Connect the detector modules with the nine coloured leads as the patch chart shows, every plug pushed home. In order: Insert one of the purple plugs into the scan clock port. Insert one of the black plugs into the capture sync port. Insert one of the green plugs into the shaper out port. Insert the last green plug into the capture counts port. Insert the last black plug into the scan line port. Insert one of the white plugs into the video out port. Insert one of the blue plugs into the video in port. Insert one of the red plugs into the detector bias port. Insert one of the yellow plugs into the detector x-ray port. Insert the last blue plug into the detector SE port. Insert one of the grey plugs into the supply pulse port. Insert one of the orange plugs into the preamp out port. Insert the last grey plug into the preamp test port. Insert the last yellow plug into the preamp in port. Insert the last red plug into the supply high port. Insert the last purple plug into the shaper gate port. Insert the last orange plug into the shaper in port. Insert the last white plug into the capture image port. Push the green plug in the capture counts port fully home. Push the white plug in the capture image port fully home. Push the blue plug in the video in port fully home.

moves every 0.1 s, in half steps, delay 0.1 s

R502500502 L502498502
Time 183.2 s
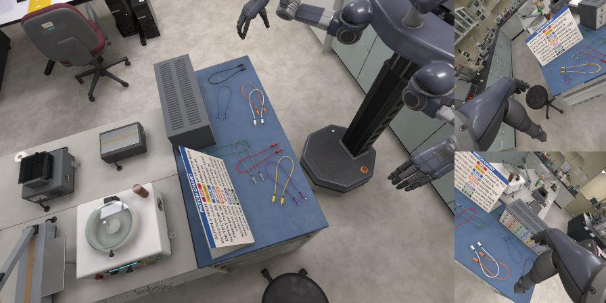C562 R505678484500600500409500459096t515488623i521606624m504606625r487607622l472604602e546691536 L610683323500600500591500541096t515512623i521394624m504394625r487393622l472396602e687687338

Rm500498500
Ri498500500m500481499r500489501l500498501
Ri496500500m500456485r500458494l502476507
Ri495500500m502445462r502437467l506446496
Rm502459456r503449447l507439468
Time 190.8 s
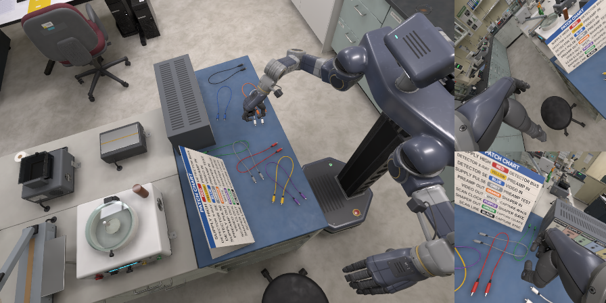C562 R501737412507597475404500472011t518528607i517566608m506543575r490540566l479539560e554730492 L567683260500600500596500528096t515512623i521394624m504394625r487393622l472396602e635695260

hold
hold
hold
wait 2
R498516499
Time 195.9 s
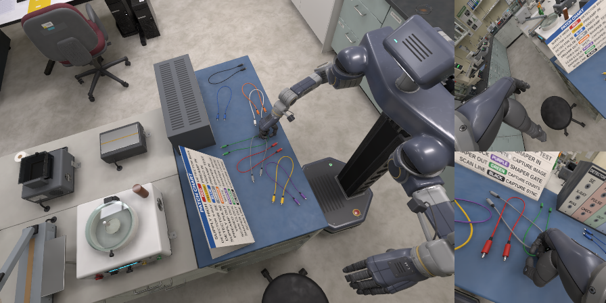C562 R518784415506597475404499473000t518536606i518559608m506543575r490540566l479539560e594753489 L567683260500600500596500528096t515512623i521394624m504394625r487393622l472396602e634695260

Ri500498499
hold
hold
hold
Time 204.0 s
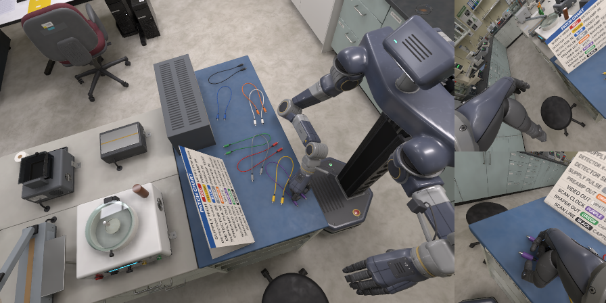C562 R548783336516597479421500438011t517529607i518565608m506544574r490540566l479539559e544758437 L567683260500600500596500528096t515512623i521394624m504394625r487393622l472396602e634695260

R501506502
hold
hold
Rt500499501
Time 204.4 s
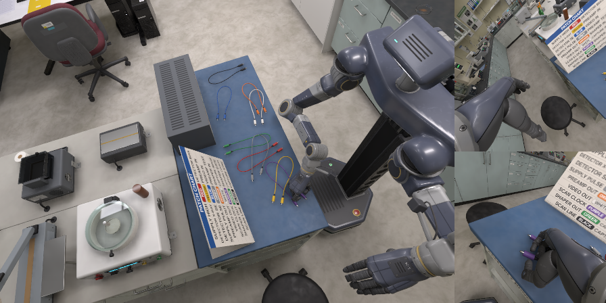C562 R549784336516596479421500438010t518529606i518565608m506544574r490540566l479539559e545758438 L567683260500600500596500528096t515512623i521394624m504394625r487393622l472396602e634695260

R501502502t500504501i500496500
Ri500495500
Rt500504500
Rt500503500i501495500
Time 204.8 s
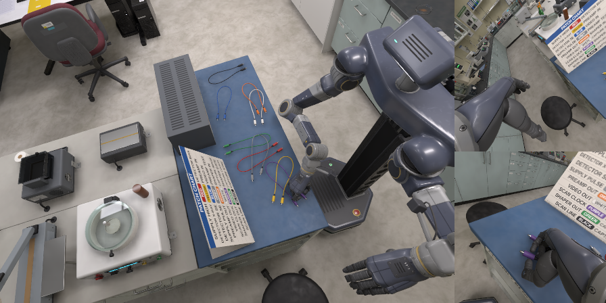C562 R549784337516596479421500438007t518531606i518562608m506544574r490540566l479539559e544758437 L567683260500600500596500528096t515512623i521394624m504394625r487393622l472396602e634695260

R499502502i501495500
hold
Rt500500499i500498499
Rt500508496i501492495m500500497r500500498l500500498
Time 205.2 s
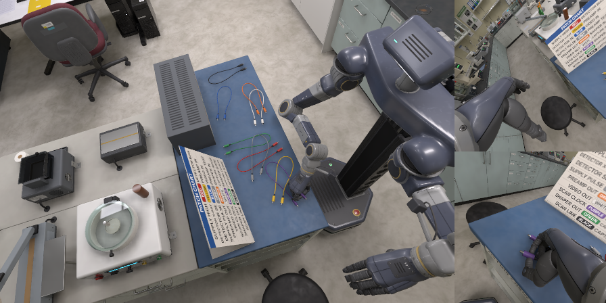C562 R549784336516596479421500438002t518533606i519558608m506544575r490540566l479539559e545758437 L567683260500600500596500528096t515512623i521394624m504394625r487393622l472396602e634695260

Rt501515492i502487491r500500497
Rt501516491i503486491m500500497l501500497
Rt501515493i502486493m500500497r500500497
Rt501512495i500488495m500500497r500500497l501501498
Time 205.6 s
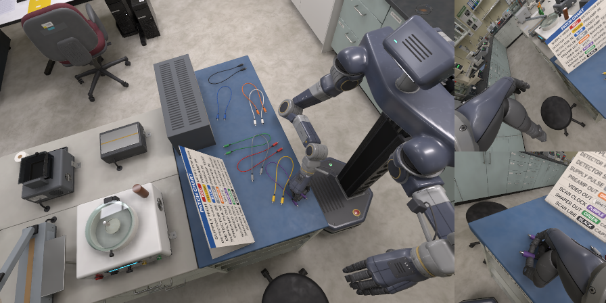C562 R549784336516596479421500438000t518535605i521556606m506544572r490540563l479539557e545758438 L567683260500600500596500528096t515512623i521394624m504394625r487393622l472396602e634695260

Rt501508497i500492497m500500497l501500498
Ri501492496m500500497r500500497l500500498
Rt502510494i502490494m500500497l500500498
R501500502t502513493i502488493m500500497r500501497l500500498
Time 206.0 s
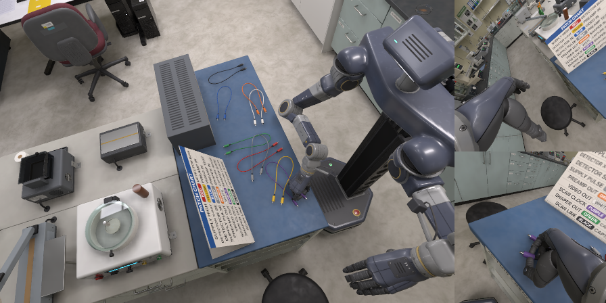C562 R549784336516596479421500438000t517535606i519556607m507544568r491540560l479539555e545758438 L567683260500600500596500528096t515512623i521394624m504394625r487393622l472396602e634695260

R501490502t502515492i502486491m500500497l500501498
R501476502t503517491i500485490m500500497r499501498
R498454506500502500500t503513493i499488493m500501498l500501499
R492436512500508500500t502508496i501492496m500501498r499501498l500501499e473476484
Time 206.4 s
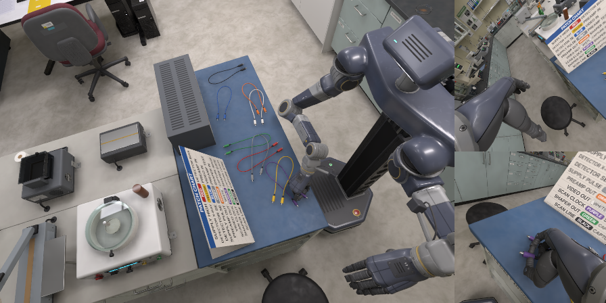C562 R549782337516596479421500439000t517535606i519556607m507544564r490541557l479540552e544758437 L567683260500600500596500528096t515512623i521394624m504394625r487393622l472396602e634695260

R478428527501520498500t501507497i501494497e473474486
R465430540501532496500t501508496i501493496r500502499l500501499e479478488
R456448552504548495500e488488492
R447466562504560495500t502510495i502491495e495494494
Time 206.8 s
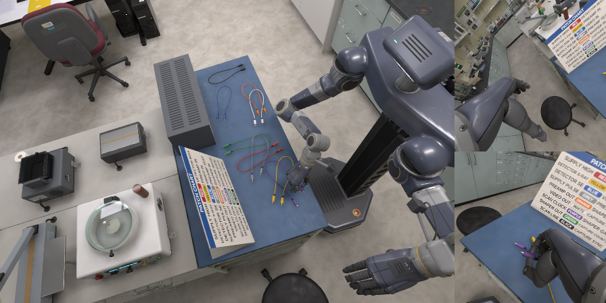C562 R544767342514596477413501451001t518535606i519556608m507545562r490542556l478541551e539753434 L567683260500600500596500528096t515512623i521394624m504394625r487393622l472396602e634695260

R442478564502566494500t502512494i502489493e499500496
R442484564502568492500t502513493i502487492e499500496
R447488560502564492500t502515492i502486491m500500501e497496495
R451488553500558494500t502517490i502484489e461454514
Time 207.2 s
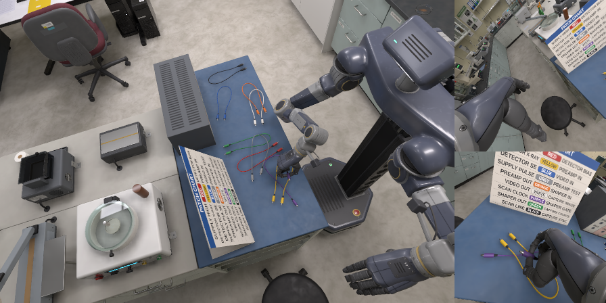C562 R531761355508596473400507496000t518535606i520556607m507545562r490543556l478542551e539753433 L567683260500600500596500528096t515512623i521394624m504394625r487393622l472396602e635695260

R452490551500558494500i503485490e421394535
R445488561500566494500t502518490i503483490e420368545
R441486566498570493500e444380542
R441486566496572493500e465400536
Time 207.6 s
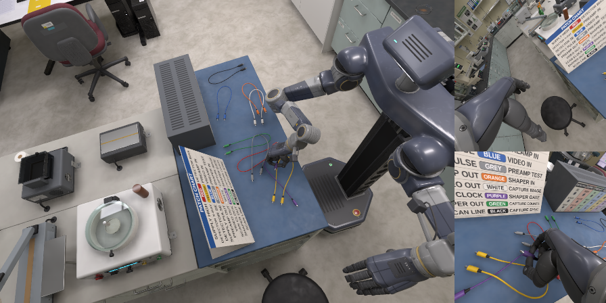C562 R520759366499596471410512541000t518536605i519556607m507545563r490543556l478542551e526734440 L567683260500600500596500528096t515512623i521394624m504394625r487393622l472396602e635695260

R442486564496572493500e478420531
R442484562495570494500e487434530
R443486560495564496500e494450527
R445486559495554496500t502514492i503486491m500500499e500466529
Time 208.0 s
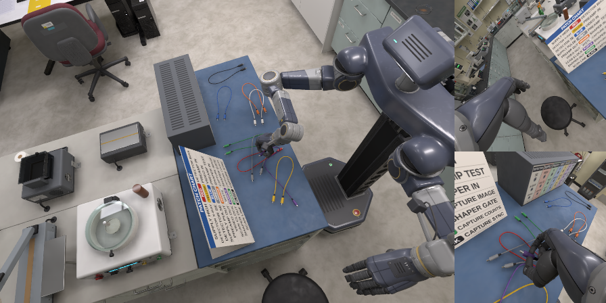C562 R506756380488595471444518581000t518536606i519556608m507545563r490543556l478542551e521716447 L567683260500600500596500528096t515512623i521394624m504394625r487393622l472396602e635695260

R453488553497538497500t501510495i501490494e502472528
R466490538498522499500t501508496i501492495e502468523
R481494524e501470517
R493498510500502500500
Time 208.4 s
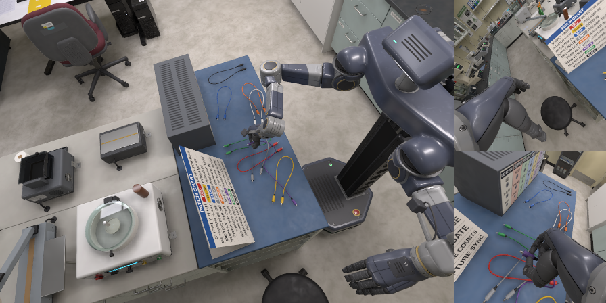C562 R495754391481594473472521594000t518535606i518556608m507545562r490543556l478542551e521709454 L567683260500600500596500528096t515512623i521394624m504394625r487393622l472396602e635695260

hold
hold
hold
R501498502 B500498500
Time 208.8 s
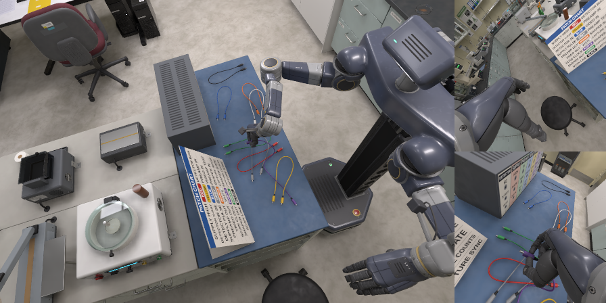C562 R494754392481594473473521594000t518535606i518556608m507545562r490543556l478542551e521707455 L567683260500600500596500528096t515512623i521394624m504394625r487393622l472396602e635695260

B500493500
B500485500
B500476500
B500468500
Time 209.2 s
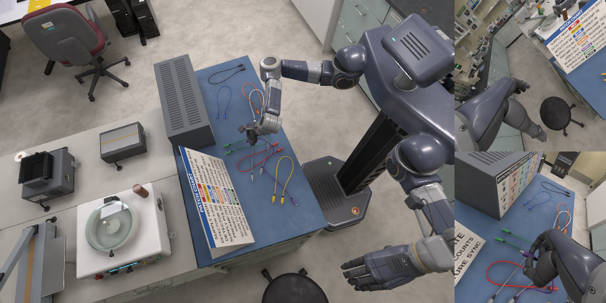C562 R493753395481595474473521594000t518535606i518556608m507545562r490543556l478542551e520707458 L566683263500600501596500528096t515512623i521394624m504394625r487393622l472396602e634695263

B500461500
B500454499
B500447499
B500442500
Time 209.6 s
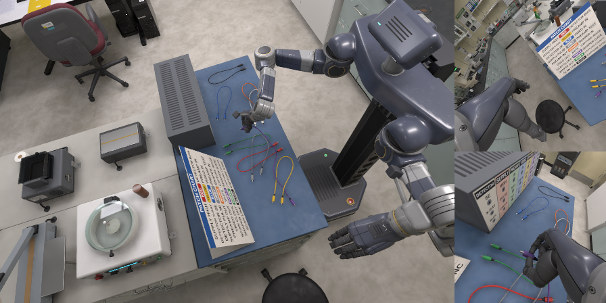C562 R488753414481594473473521594000t518535606i518556608m507545562r490543556l478542551e516707474 L560683282500600500596500528096t515512623i521394624m504394625r487393622l472396602e629695279

B500438500
B500435500
B500433500
B501431499
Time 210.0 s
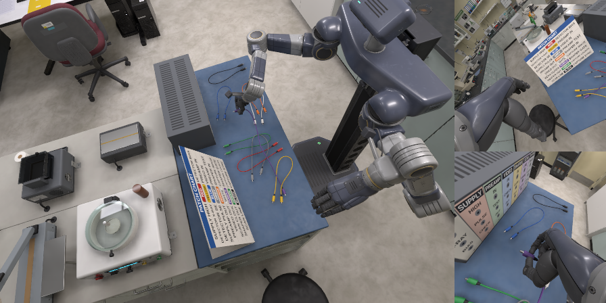C562 R480753441481594473473521594000t518535606i518556608m507545562r490543556l478542551e508707500 L553683309500600500596500528096t515512623i521394624m504394625r487393622l472396602e621695305

B501431499
B500431500
B500433500
B500436499
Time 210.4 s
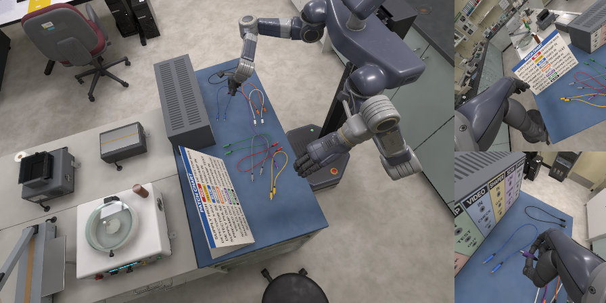C562 R471754470481594473473521594000t518535606i518556608m507545562r490543556l478542551e500707529 L543683338500600500596500528096t515512623i521394624m504394625r487393622l472396602e613695334

B500440499
B500445500
B500451500
B500457500
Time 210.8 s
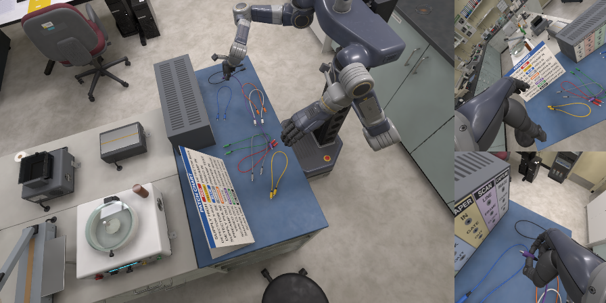C562 R464753495481594473473521594001t518535606i518556608m507545562r490543556l478542551e492707555 L536683363500600500596500527096t515512623i521394624m504394625r487393622l472396602e605695360

B500464500
B500471500
B500480500
B500488500
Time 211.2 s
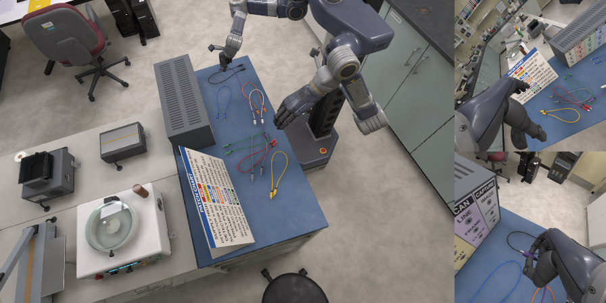C562 R460753510481594473473521594001t519535606i518556608m507545562r490543556l478542551e488707571 L532682378500600500596500527096t515512623i521394624m504394625r487393622l472396602e600695376

hold
hold
hold
hold
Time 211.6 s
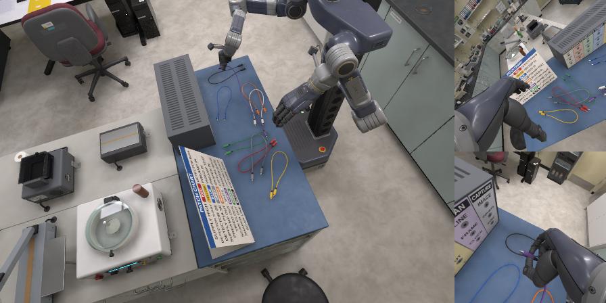C562 R460753511481594473473521594001t519535606i518556608m507545562r490543556l478542551e487707574 L532683379500600500596500527096t515512623i521394624m504394625r487393622l472396602e600695379

hold
hold
hold
hold
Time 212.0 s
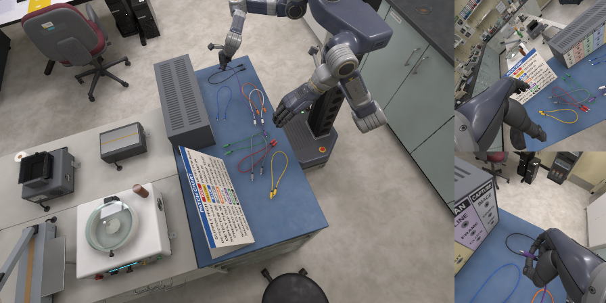C562 R460753511481594473473521594001t519535606i518556608m507545562r490543556l478542551e487707574 L532683379500600500596500527096t515512623i521394624m504394625r487393622l472396602e600695379

hold
R494508500e499488498
R484522499e498482499
R468540497e497494489
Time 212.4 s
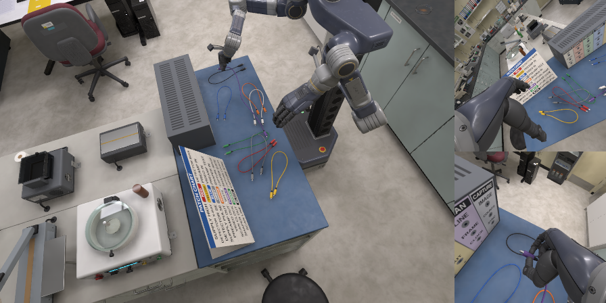C562 R458755511481594473473521594001t519535606i518556608m507545562r490543556l478542551e487706574 L532683379500600500596500527096t515512623i521394624m504394625r487393622l472396602e600695379

R456554494
R452562493i502490494m500500501
R456564494t501511495i503488493
R470548496t501513494i503487492
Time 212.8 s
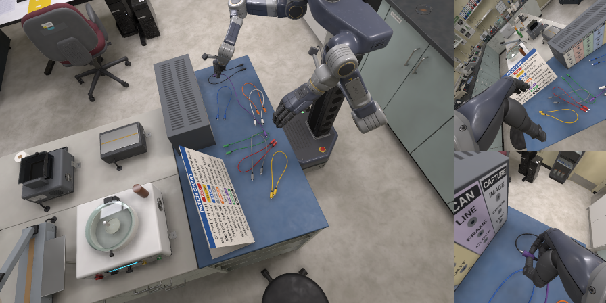C562 R449767509481595474473521594000t519535606i519556608m507545562r490543556l478542551e486708571 L532683379500600500596500527096t515512623i521394624m504394625r487393622l472396602e600695379

R482528499t501514493i503486491
R494512500
R499504502t501509496i502490494m500500499
Rt501508497i502491495
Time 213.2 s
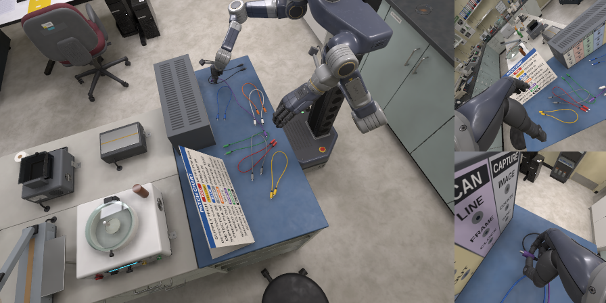C562 R445773508481595473473521594000t518535606i519556608m507545563r490543556l478542551e486712569 L532683379500600500596500527096t515512623i521394624m504394625r487393622l472396602e600695379

hold
hold
hold
hold
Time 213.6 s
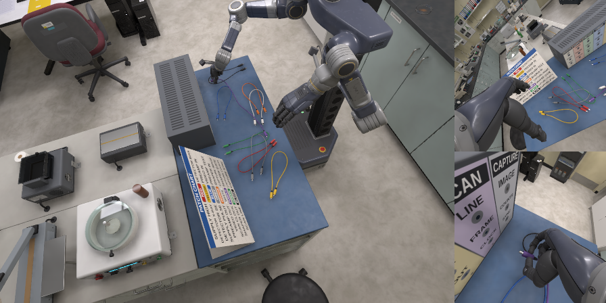C562 R445773508481594473473521594001t518535607i521556608m507545562r490543556l478542551e486712569 L532683379500600500596500527096t515512623i521394624m504394625r487393622l472396602e600695379

hold
hold
R501498502
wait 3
R499498502
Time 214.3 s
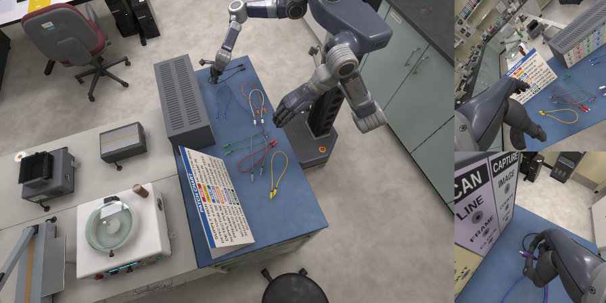C562 R445773508481594473473521594001t518535607i521556608m507545562r490543556l478542551e486712569 L532683379500600500596500527096t515512623i521394624m504394625r487393622l472396602e600695379

R490500497501500498500
R481500493502502494500e495492476
R472500490503504490500e492488462
R466500486503506490500
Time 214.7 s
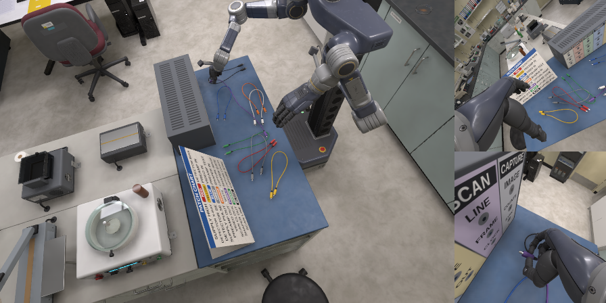C562 R443773507483595474474521594001t518535607i521556608m507545562r490543556l478542551e486711566 L532683379500600500596500527096t515512623i521394624m504394625r487393622l472396602e600695379

R472500488502504492500t502510495i500491494m500500501
R483500493502502494500t502512493i500489493
R492500500501502498500t502514492i501487492
Rt502509496i500491495
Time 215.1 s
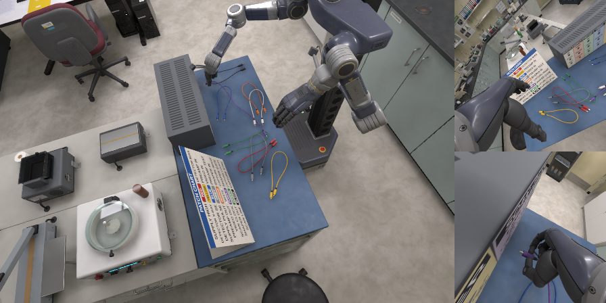C562 R437774504488597477479520596001t519535607i521556608m507545563r490543556l478542551e485710558 L532683379500600500596500527096t515512623i521394624m504394625r487393622l472396602e600695379

hold
Ri500492495
hold
hold
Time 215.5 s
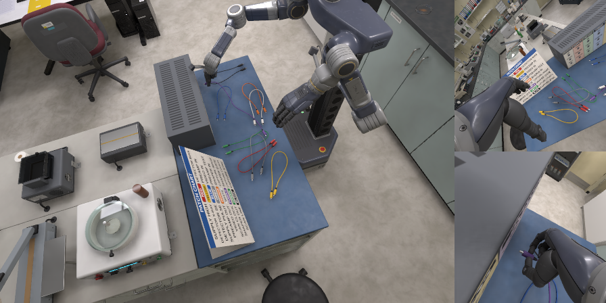C562 R437774504488597477479520596001t519535607i520556608m507545563r490543556l478542551e485711558 L532683379500600500596500527096t515512623i521394624m504394625r487393622l472396602e600695379

hold
hold
R501498502
hold
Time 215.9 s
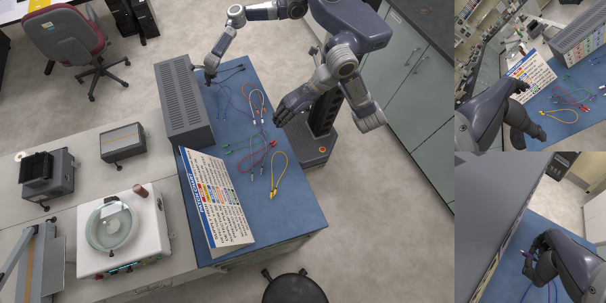C562 R437774504488597477479520596001t520535607i519556608m507545563r490543556l478542551e485711558 L532683379500600500596500527096t515512623i521394624m504394625r487393622l472396602e600695379

hold
hold
R492498500498486508500
R480500498496474513500
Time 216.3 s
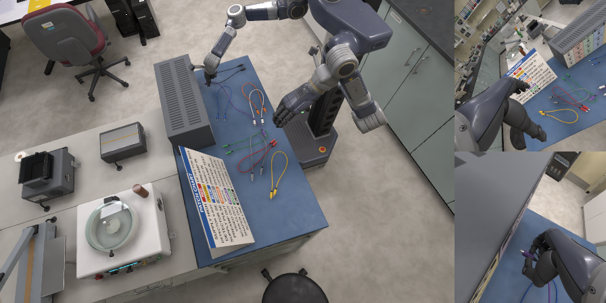C562 R437774504488597477479520596001t520535607i519556608m507545563r490543556l478542551e485711558 L532683379500600500596500527096t515512623i521394624m504394625r487393622l472396602e600695379

R477500500497482510500
R480500498
R483498495t500509495
R487498496
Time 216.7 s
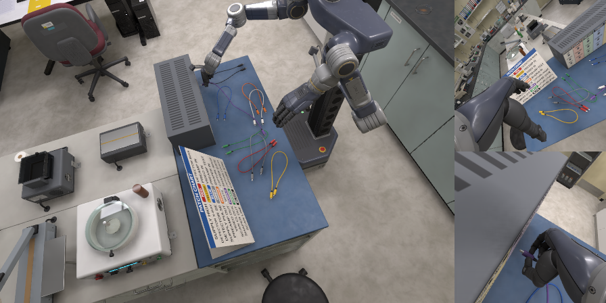C562 R432774503485595474466520592001t520535607i519556608m507545563r490543556l478542551e485711560 L532683379500600500596500527096t515512623i521394624m504394625r487393622l472396602e600695379

R490498499
R492498500
R492498498
R493498496t501510495i502491495
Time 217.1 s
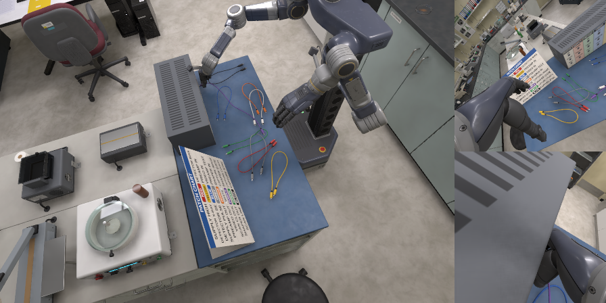C562 R429774502485595474466520592001t519535606i519556608m507545563r490543556l478542551e485711558 L532683379500600500596500527096t515512623i521394624m504394625r487393622l472396602e600695379

R491500495t501512494i502489494
R490500493t502513493i503488493
R488498492t502515492i503486491
R488498492t502517491i503484490
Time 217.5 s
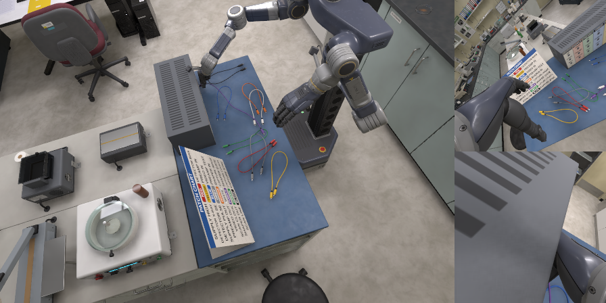C562 R428774502485595474467520592000t518535606i518556608m507545563r490543556l478542551e485711556 L532683379500600500596500527096t515512623i521394624m504394625r487393622l472396602e600695379

R485498494t503518490i504483489
R483498493i504482488
R488498492
hold
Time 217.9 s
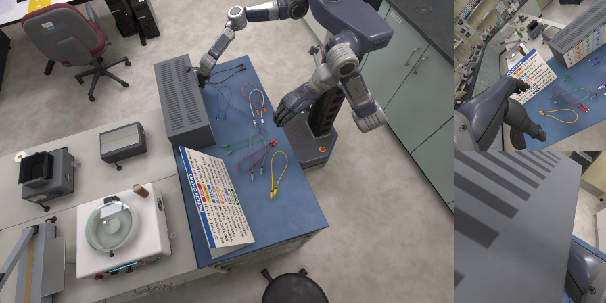C562 R426774501485595474467520592000t517536606i518556608m507545563r490543556l478542551e485711554 L532683379500600500596500527096t515512623i521394624m504394625r487393622l472396602e599695379

hold
Rt503517490
hold
R497498497e500494500
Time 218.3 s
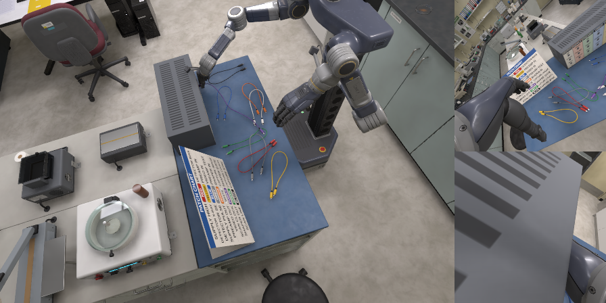C562 R426774501485595474467520592000t517536606i518556608m507545563r490543556l478542551e485711554 L532683379500600500596500527096t515512623i521394624m504394625r487393622l472396602e599695379

R507498504e501492517
R510498507
R509498505
R509498505t501513492i503486491m500500499
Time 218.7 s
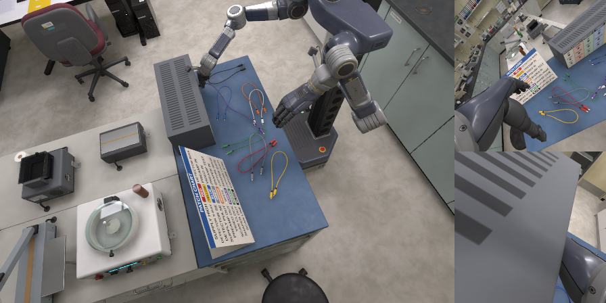C562 R427774501485595473466520592000t519536606i519556608m507545563r490543556l478542551e484710556 L531683379500600500596500527096t515512623i521394624m504394625r487393622l472396602e600695379

Rt500514492
Rt500516491i503484490
Rt500508496i502491496
Rt500500499i500499500m500500501
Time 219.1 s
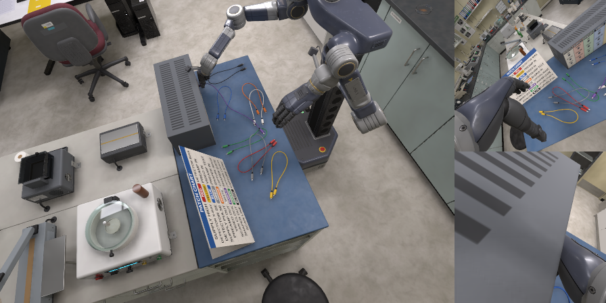C562 R427774502485595474466520592000t519536606i519556608m507545562r490543556l478542551e484710557 L532683379500600500596500528096t515512623i521394624m504394625r487393622l472396602e600695379

Rt500498500i499501500
Rt500497500i499502499
Rt499497500i499504499
Rt499493501i499509499m500499503r500499502l500499501
